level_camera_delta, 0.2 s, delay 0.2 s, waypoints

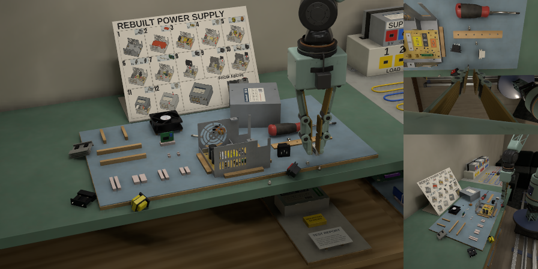R 251 739 1361, 2 100 0, 99 -2 14, 16. Base. Camera 816, -2 46 89, 100 3 0

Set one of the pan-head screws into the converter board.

R491519496500507502500 B500500500
